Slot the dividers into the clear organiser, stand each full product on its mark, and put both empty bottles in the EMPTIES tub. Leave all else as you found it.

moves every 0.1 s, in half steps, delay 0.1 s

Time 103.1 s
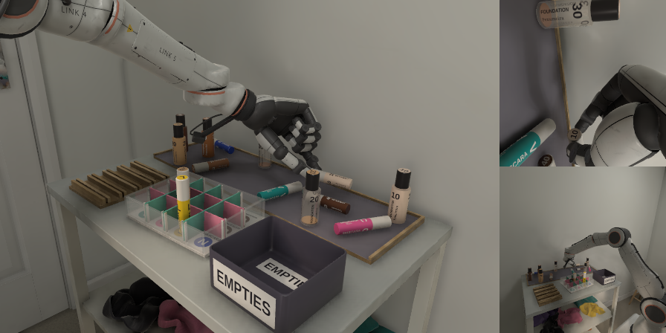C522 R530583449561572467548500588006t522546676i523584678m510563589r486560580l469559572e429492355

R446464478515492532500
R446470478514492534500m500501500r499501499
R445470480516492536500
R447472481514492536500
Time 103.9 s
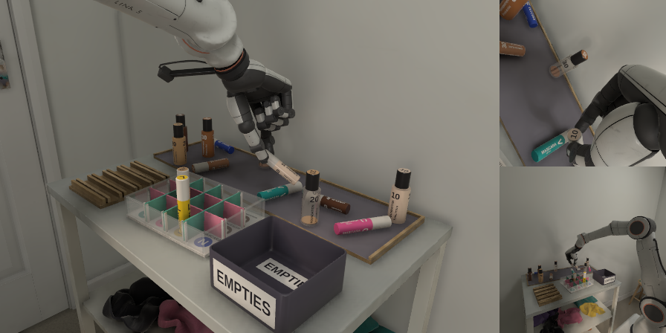C522 R505571443523597492537499593007t522546676i523584678m510564589r485560579l469559572e422482334

R445476480510490539500
R445474480511490537500
R447476483511492537500
R447476483510492539500
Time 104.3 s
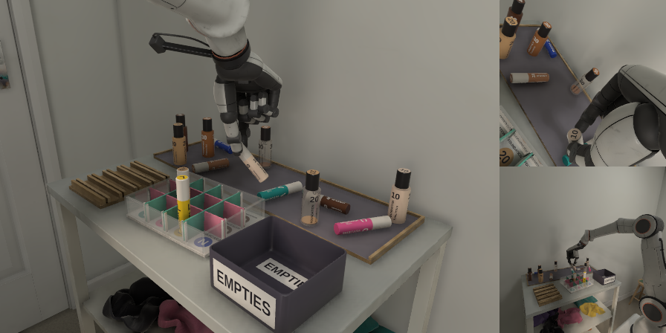C522 R492566440498600502530499595007t522546676i523584678m510564589r485560579l469559572e420481330

R447478481509490538500
R447478481509490538500
R447478483509490538500
R447478483506490539500
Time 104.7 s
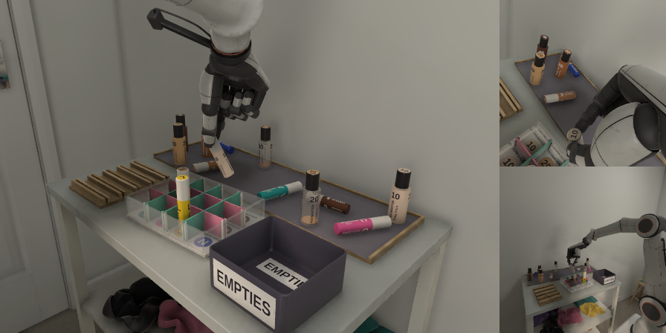C522 R478560437471595508524499597007t522546676i523584678m510564589r485560579l469559572e421480328

R447482483504492538500
R448490484505492536500
R450502486506492535500
R461520489503492529500
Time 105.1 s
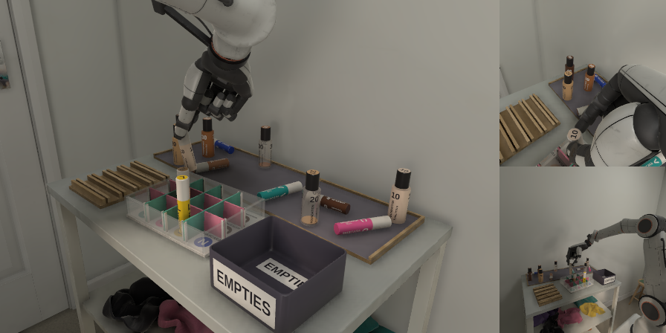C522 R464556434445583511517499598007t522546676i523584678m510564589r485560579l469559572e423481328

R473534491502494522500
R487534495
R493522497
R497510497499500502500t502511498r500501500
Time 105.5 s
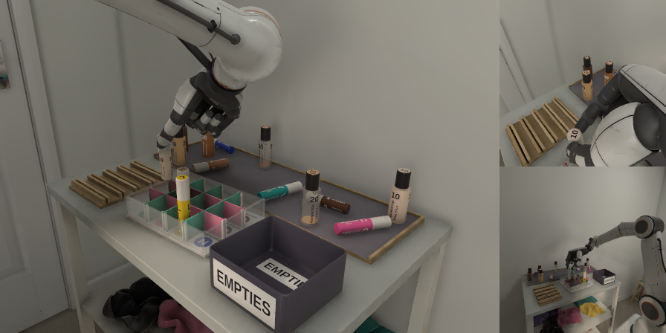C522 R460563433437577510515499599007t522546676i523584678m510564589r485560579l469559572e425482330

hold
hold
hold
R497504501
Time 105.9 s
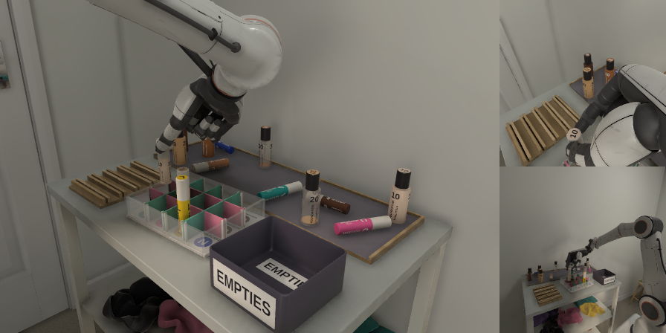C522 R460563433437577510515500599006t523547677i523585678m510564589r486561579l469559572e426482330

R494512504
R494528504
R498542499
R499548497
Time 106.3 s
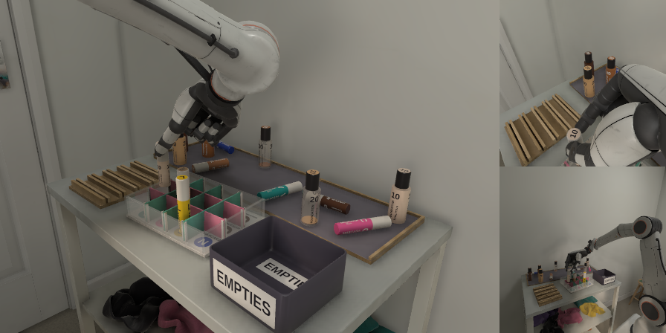C522 R459568434437577510515500599006t523547677i523585678m510564589r486561579l469559572e427483332

R501542498502500501500
R499528497
R499516497
R501506498
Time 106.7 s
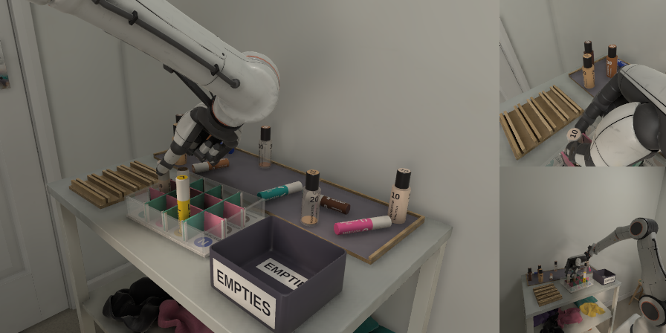C522 R459576434436576510515499599006t523547677i523585678m510564589r486561579l469559572e429484334

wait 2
Rt499510497
Rt499508498i501492498
R499502497t500503499i500497499
Rt500499500i500501500
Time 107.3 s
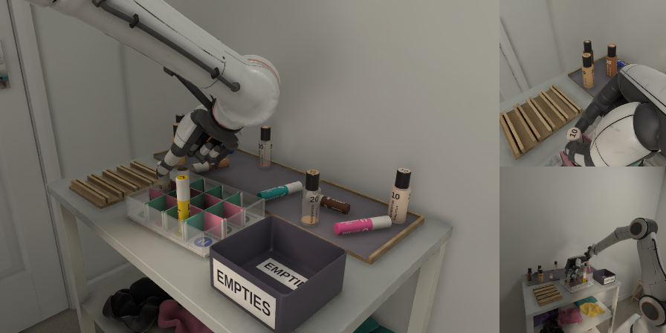C522 R459576434436576510515499599007t524547677i523585678m510564589r486561579l469559572e430484334

R499500497t500499500i500501500
Rt500498500i500502500
Rt500497500i500502500
Rt499494500i499506500m500499502r500499502l500499502
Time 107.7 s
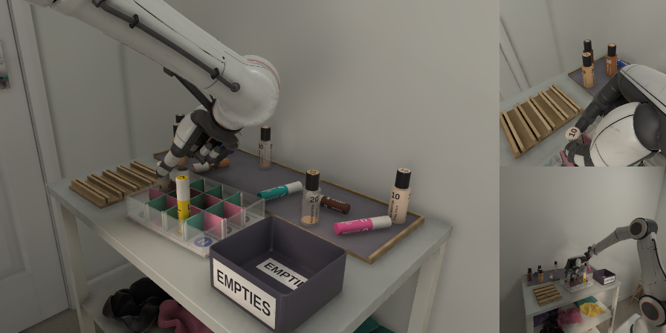C522 R459576434436577510515499599010t524545677i523587678m510564589r486561579l469559572e430484334

R498490499t499490500i499511500m500501505
R498482499t498491500i499511500m500499506r500497508l500499506
R499464504499500497500m499499511r500498505l501497509
R498450510500500496500r500496506
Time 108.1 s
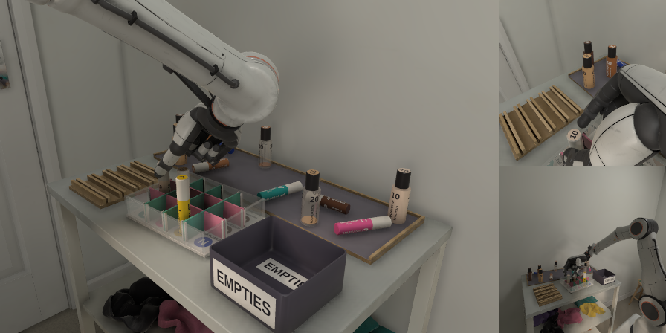C522 R459574434437577510515499599025t522534677i522599678m510563595r486558585l468558577e428483333

R495438528500500489500m500498506r500498505l501500504
R491438548499500482500m500500503l501500503
R488454573495502474500m500500503r500500503
R486474589496502468500r500501502
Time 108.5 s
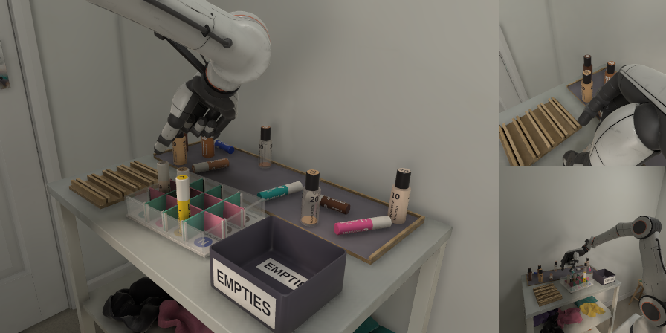C522 R459561445447585508515500599027t522533677i522600678m509561604r486556591l469556584e424482333

R485486597496502466500r500501502
R484492599497504464500t500503500i500497500r500501502
R483494601498504462500i500497499r500501501
R483496601498502462500t500507499i500493499m500500497r500501497l501500498
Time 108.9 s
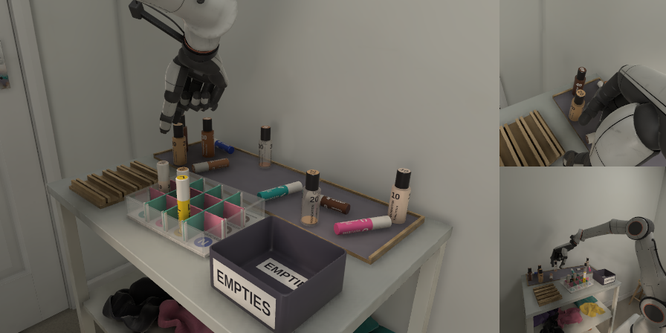C522 R457560467471596504516501599024t522535677i522599678m509561605r486557594l470556584e423485343

R485500597499502465500t499500500i499500500m500500501r500500501l501500500
R486504589498502467500t500503500i500497500m500501500r500500499l501500500
R488510573499502471500t500499500i500500501m500501502r500500502l500500501
R489516554500502478500t500503499i500497499r500501500
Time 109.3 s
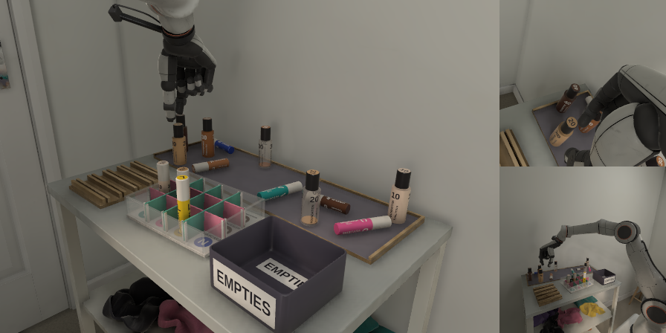C522 R455562486494600500517501599020t522538676i522596678m509562604r486557593l470556584e421491356

R496520531503502488500t500499500i499500500r500500501
R499518513502500494500
R502510501
hold
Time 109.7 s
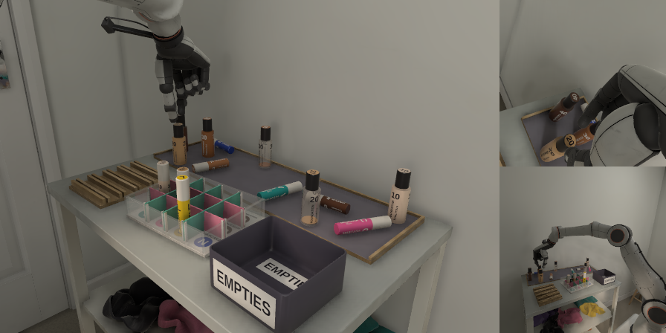C522 R455565491500600500518500598020t521538676i521596678m509562605r486557594l470556584e421493360

Ri500499500
hold
R501500496
hold
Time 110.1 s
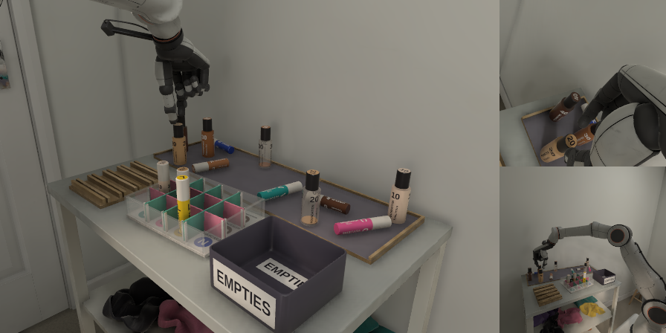C522 R455565491500600500517500598020t521538676i521596678m509562605r486557594l470556584e420493359

R499502497
R498508499
R498520499
R499530497
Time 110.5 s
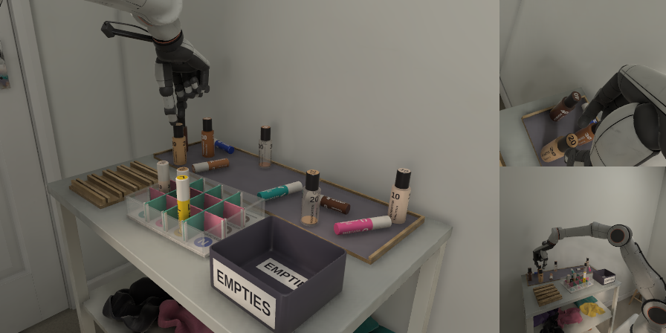C522 R455567491500600500517500598020t521538676i521596678m509562605r486557594l470556584e421493360

R499530497t500505500i500494500
R499522497t500510500i501489500
R501510498t500502499i500497499
Rt500506499i501493498m500500497r500500497l500500498
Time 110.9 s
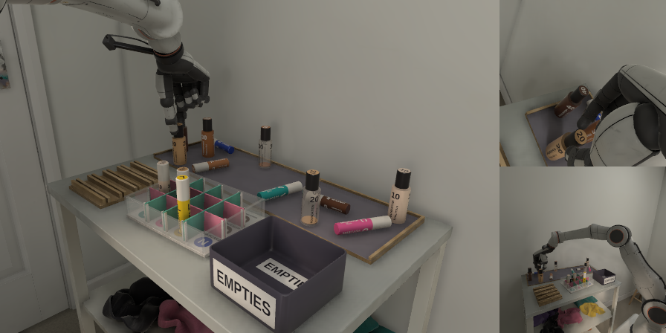C522 R455573491500600500518500598010t522544676i522588678m509562605r486557594l470556584e421494360

R501500496t500501500i500497500m499500500r499500500l501500500
Rt501506499i501493499m500499498r500500498l501500499
Rt501509498i502489498m500500495r500500496l501501496
Rt501511497i502488496m500500495l501500496
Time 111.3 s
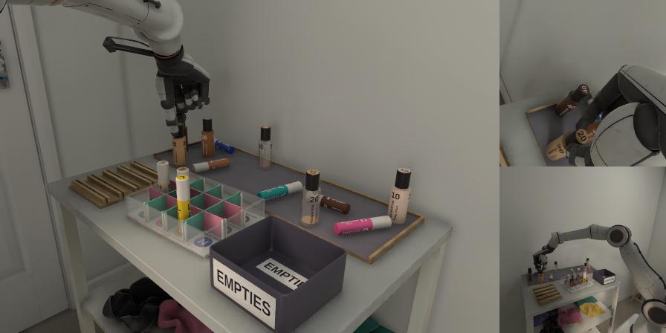C522 R455573491500600500518500598008t522545676i522586678m509562603r486557592l470556583e421494360

Rm500500495r500500496l501501496
Rt501512497i501489497m500500496r500501496l501501497
Rm500500496r500501496l500501497
Rm500500496r500501496l500501497
